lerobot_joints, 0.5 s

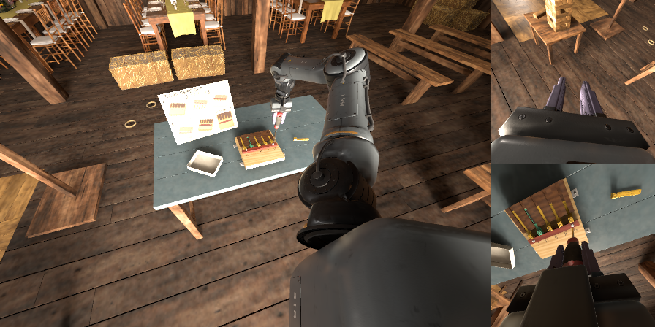R joints 45 108 -78 64 -66 25 128, 135 -821 223, 0 0 -100, -96 -27 0, 33. L joints 98 109 -131 75 -14 39 -119, 335 726 171, 76 -21 -62, -27 -96 0, 30. Torso joints 545. Head -80 53. Camera 173 -73 820, 11 -59 -80, -98 -18 0
{"right_j1.pos": 45.1, "right_j2.pos": 107.7, "right_j3.pos": -78.3, "right_j4.pos": 64.1, "right_j5.pos": -65.8, "right_j6.pos": 24.7, "right_j7.pos": 127.8, "right_grip.pos": 35, "left_j1.pos": 98.1, "left_j2.pos": 109.2, "left_j3.pos": -130.6, "left_j4.pos": 75.2, "left_j5.pos": -13.7, "left_j6.pos": 39.3, "left_j7.pos": -119.1, "left_grip.pos": 32, "t1.pos": 544.7, "pan.pos": -79.9, "tilt.pos": 53.1}

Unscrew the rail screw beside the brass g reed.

{"right_j1.pos": 42.8, "right_j2.pos": 105.3, "right_j3.pos": -81.8, "right_j4.pos": 63.5, "right_j5.pos": -59.6, "right_j6.pos": 26.4, "right_j7.pos": 117.5, "right_grip.pos": 0, "left_j1.pos": 98.0, "left_j2.pos": 109.1, "left_j3.pos": -130.4, "left_j4.pos": 74.9, "left_j5.pos": -13.8, "left_j6.pos": 39.4, "left_j7.pos": -119.2, "left_grip.pos": 32, "t1.pos": 544.7, "pan.pos": -79.8, "tilt.pos": 53.1}
